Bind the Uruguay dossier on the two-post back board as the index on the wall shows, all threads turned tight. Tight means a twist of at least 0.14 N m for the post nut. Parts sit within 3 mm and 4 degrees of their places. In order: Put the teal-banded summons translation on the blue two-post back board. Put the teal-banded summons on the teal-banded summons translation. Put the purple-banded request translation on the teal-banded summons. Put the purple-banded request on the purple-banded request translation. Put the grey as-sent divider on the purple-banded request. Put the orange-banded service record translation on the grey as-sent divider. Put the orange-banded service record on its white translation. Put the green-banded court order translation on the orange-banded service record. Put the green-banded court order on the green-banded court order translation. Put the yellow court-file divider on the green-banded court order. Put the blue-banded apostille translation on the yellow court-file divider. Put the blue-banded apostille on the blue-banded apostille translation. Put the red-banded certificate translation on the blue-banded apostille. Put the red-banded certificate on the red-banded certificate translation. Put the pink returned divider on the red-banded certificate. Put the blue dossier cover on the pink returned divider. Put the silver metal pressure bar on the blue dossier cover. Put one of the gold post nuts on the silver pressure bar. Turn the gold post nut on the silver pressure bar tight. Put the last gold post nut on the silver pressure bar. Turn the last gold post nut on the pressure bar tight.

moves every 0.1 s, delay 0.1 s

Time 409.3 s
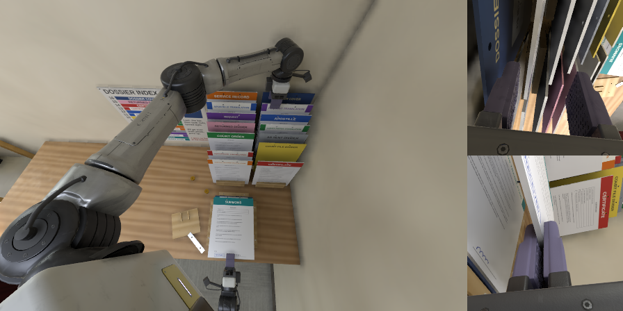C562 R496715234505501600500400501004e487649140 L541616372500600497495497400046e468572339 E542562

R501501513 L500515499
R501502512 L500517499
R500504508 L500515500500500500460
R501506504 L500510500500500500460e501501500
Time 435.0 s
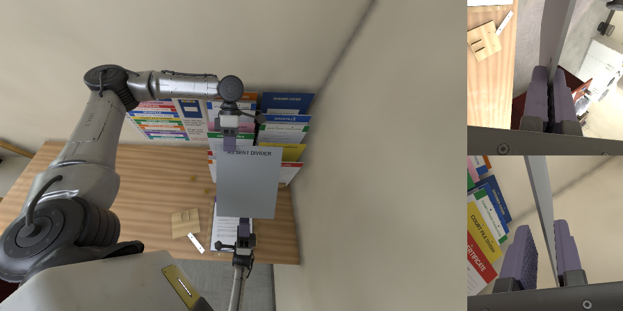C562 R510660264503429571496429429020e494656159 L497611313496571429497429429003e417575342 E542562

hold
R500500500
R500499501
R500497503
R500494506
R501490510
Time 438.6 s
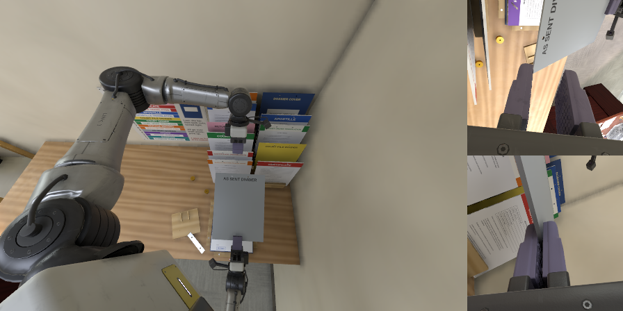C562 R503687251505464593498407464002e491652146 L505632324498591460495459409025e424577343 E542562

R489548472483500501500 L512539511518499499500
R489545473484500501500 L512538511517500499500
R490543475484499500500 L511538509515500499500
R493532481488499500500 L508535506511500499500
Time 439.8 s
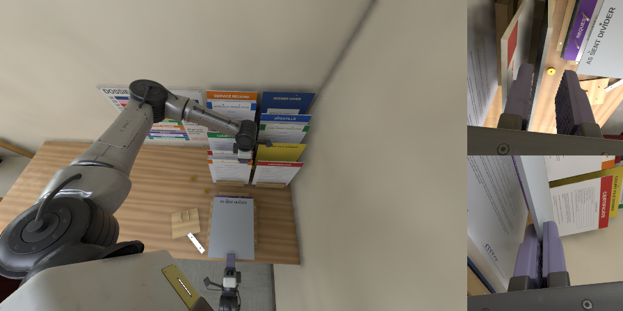C562 R497715234505500600500400500002e489649139 L512661330500600493495493400025e435586343 E542562

R500500506 L500506500
R501501510 L500511499
R501502512 L500515499
R500503511 L500517499
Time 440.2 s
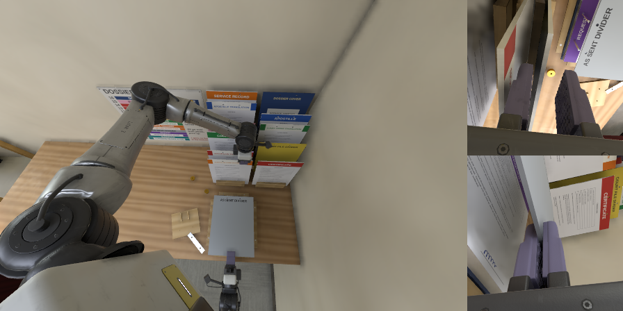C562 R497715237505500600500400500002e489650141 L512664330500600493495493400025e436588342 E542562

R500504508 L500515499500500500475
R500506504 L500510499
R500507502 L500505500
R500508501
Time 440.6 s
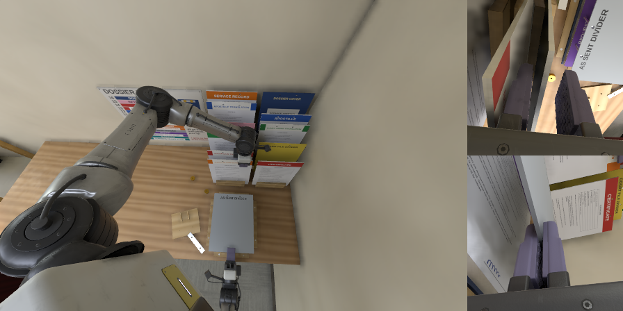C562 R497718240505500600500400500002e490651145 L512670330500600493495493400023e437591342 E542562

R500509500
R501508499
R501505500
L500500500
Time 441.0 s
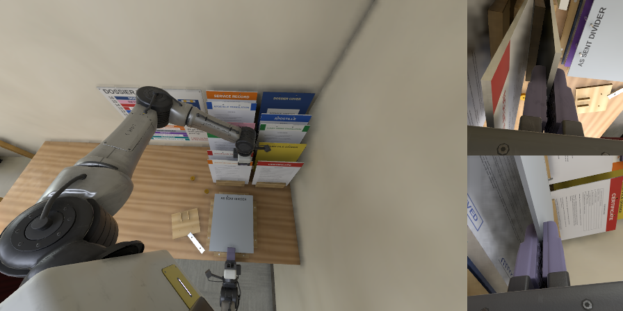C562 R497721240505500600500400500002e491653148 L512670330500600493495493400004e437591341 E542562

hold
hold
R500501500499500500500 L500492500
R500503500498500500500 L500482499501500500500
R499506501497500500500 L500468499502500500500
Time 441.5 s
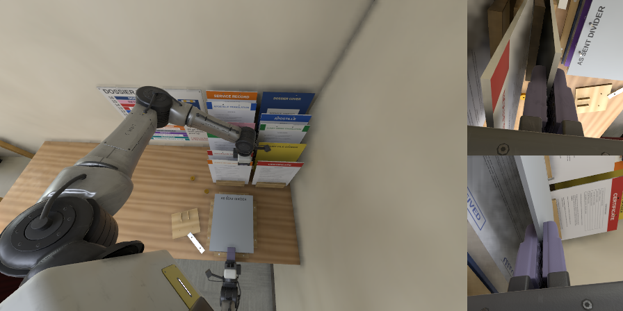C562 R497722240505501600500400501002e491653149 L512669329500600493495493400004e437591342 E542562

R500508501496500500518 L501456498502500500500e495476505
R500507501496500500500 L502451497
R500504501497500500500 L505454495497500501500
R500502500 L509460491491500501500
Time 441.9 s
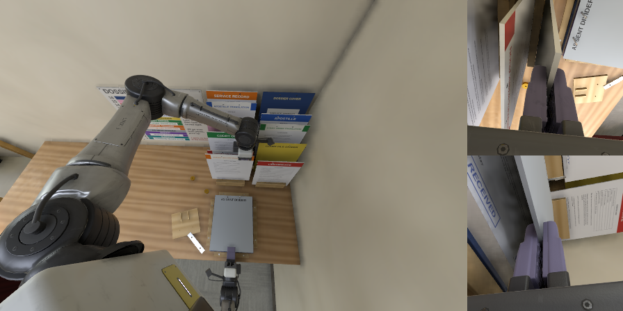C562 R497725240505507600500400507002e491653149 L512652328500600496495496400004e435582343 E542562

L512465488486500501500
R501501499499500500500 L514469486483500501500
R500502497497500500500 L515471486482500501500
R499503492496500500500 L515471486482500500500
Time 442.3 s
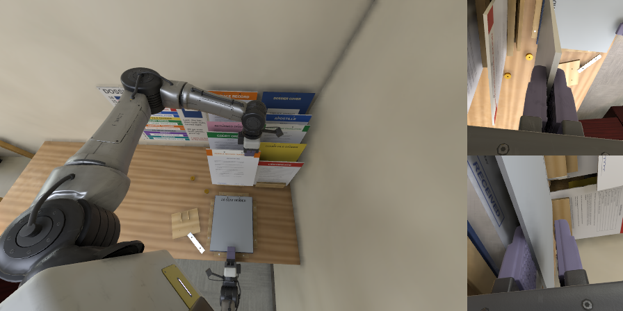C562 R497725240505509599501400509021e491653149 L516636324499597477495477403004e437578344 E542562

R499503488495500500500 L515471486482500500500
R500502484 L515471486481500501500e515498499
R500498484500500500500 L515471486481500501500e516498499
R502488492505500500500 L514471487483500501500e514499499
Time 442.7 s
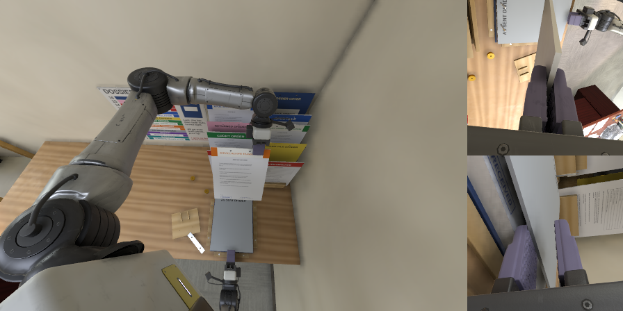C562 R497726237505515599501401515021e490651145 L522625318498589454496454411004e443577344 E542562

R504478502509500500500 L512474488484500501500e513501499
R507466512513500499500 L510479491488500500500
R509459520516500499500 L506487494492500500500
R509455524518500499500 L503493497496500501500
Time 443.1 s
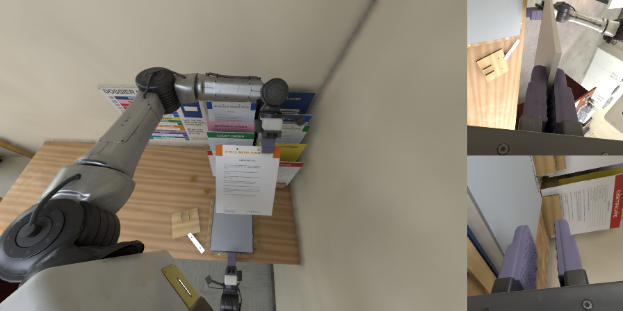C562 R498720234505506600500400506020e490650141 L528613313497574433496433426004e448577343 E542562

R509454524519500499500 L501498499498500501500
R509453523519500500500
R509454522519500500500
R509454523519500499500
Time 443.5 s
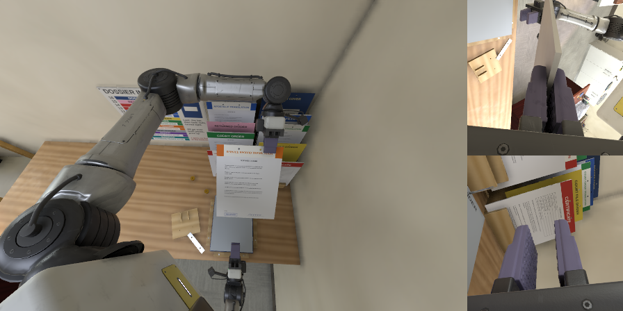C562 R503698245504476597499403476020e491651143 L529611311497571429496429429004e449578343 E542562

R510454523519500499500
R510455522519500499500
R509456521518501499500
R508458521517500499500
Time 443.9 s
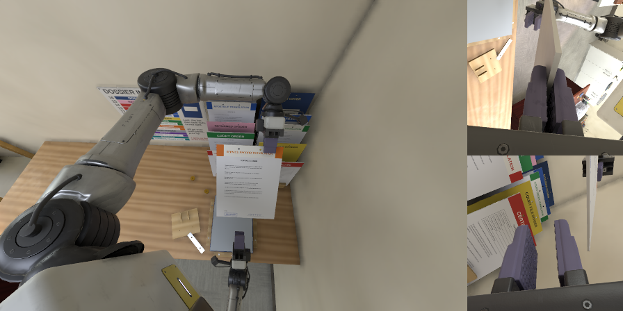C562 R506680254504453588498412453020e492654150 L529611311497571430496429429004e449578343 E542562

R508461519516500500500
R507470514513500500500
R504481508508500499500
R501491504504500499500
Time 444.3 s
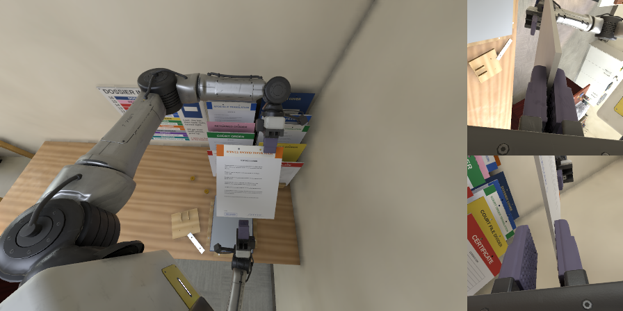C562 R510661263504432573497427432020e493656158 L529611312497571430496430429004e449578343 E542562

R500497501501500500500
R500500500
hold
hold
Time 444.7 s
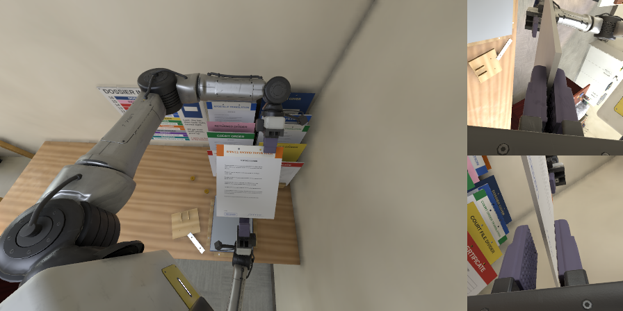C562 R510659264503429571497429429020e494656159 L529611311497571430496430429004e449578343 E542562

hold
R500497503
R501494506
R501490511
R501487513
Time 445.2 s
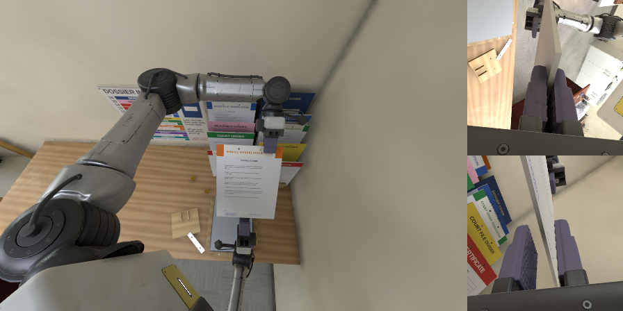C562 R511658265503429571497429429020e494656160 L529611311497571430496429429004e449578343 E542562

R500488512
R500492508
R500496504
R500499501
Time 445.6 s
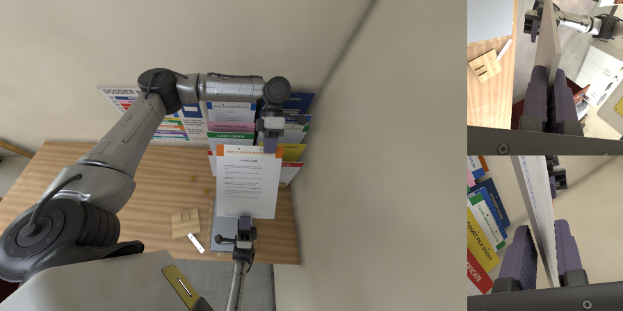C562 R511653270503429571497429429020e493656163 L529611311497571430496430429004e449578343 E542562

hold
R500500500500500500480
hold
R500500500
hold
